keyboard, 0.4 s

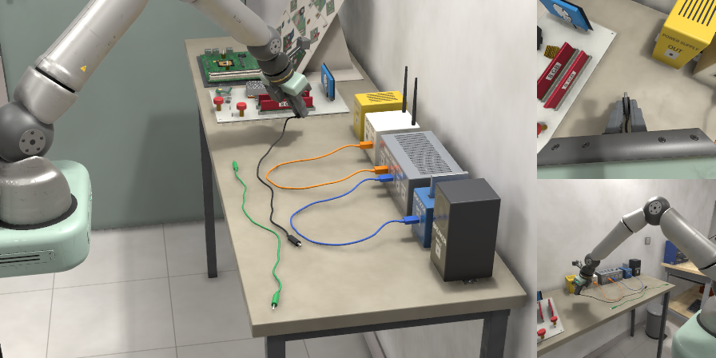R 59 826 1941, 36 87 34, 68 1 -74, 11. Base. Camera 893, -1 46 89, 100 2 0

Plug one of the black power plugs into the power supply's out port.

> d67 f7 s9 e25 x11
